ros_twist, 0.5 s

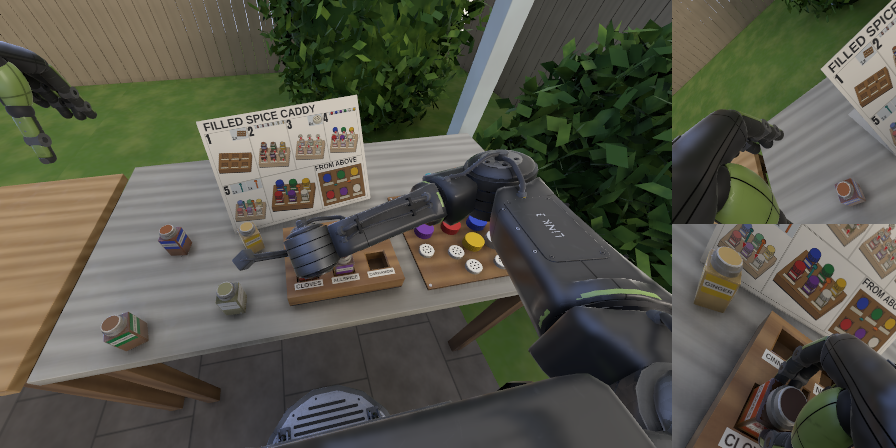R 409 -2 73, -1 1 -100, 100 -1 -1, 38, tips 15 19 124, 24 72 125, 6 72 125, -10 42 56, -22 42 51. L 506 304 374, 0 0 -100, -100 0 0, 96, tips 15 12 123, 21 -106 124, 4 -106 125, -13 -107 122, -28 -104 102. Base. Head -11 50. Camera 99 -13 571, 63 -12 -77, -19 -98 0

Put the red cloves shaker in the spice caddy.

right_twist: {linear: {x: 0.000, y: -0.001, z: 0.008}, angular: {x: 0.00, y: 0.00, z: 0.00}}
right_gripper: {position: 0.049}
right_thumb: {thumb_x: -0.005, thumb_y: -0.081, thumb_z: 0.020}
right_index: {index_x: 0.004, index_y: 0.047, index_z: 0.009}
right_middle: {middle_x: 0.002, middle_y: 0.046, middle_z: 0.012}
right_ring: {ring_x: 0.000, ring_y: 0.000, ring_z: 0.000}
right_little: {little_x: 0.000, little_y: 0.000, little_z: 0.000}
left_twist: {linear: {x: 0.000, y: 0.000, z: 0.000}, angular: {x: 0.00, y: 0.00, z: 0.00}}
left_gripper: {position: 0.096}
left_thumb: {thumb_x: 0.000, thumb_y: 0.000, thumb_z: 0.000}
left_index: {index_x: 0.000, index_y: 0.000, index_z: 0.000}
left_middle: {middle_x: 0.000, middle_y: 0.000, middle_z: 0.000}
left_ring: {ring_x: 0.000, ring_y: 0.000, ring_z: 0.000}
left_little: {little_x: 0.000, little_y: 0.000, little_z: 0.000}
cmd_vel: {linear: {x: 0.000, y: 0.000}, angular: {z: 0.000}}
head: {pan: 0.00, tilt: 0.00}
